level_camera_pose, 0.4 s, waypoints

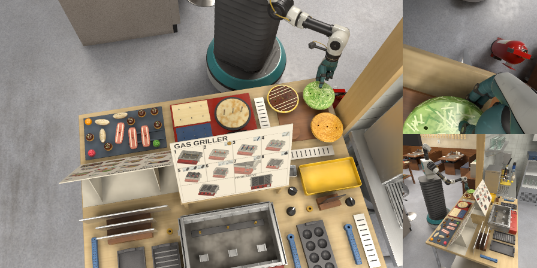R 524 1497 839, -15 55 -83, 10 84 54, 12, tips 15 33 123, 23 61 124, 6 60 125, -10 40 62, -21 39 56. Base. Camera 1538, -2 93 37, 100 2 0
R631874460485555417510584554012t500500500i500500500m500500500r500500500l500500500 B500500500

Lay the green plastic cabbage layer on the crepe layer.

R631869460483528406505596528000t502522492i499490497m500488495r500500496l500501496
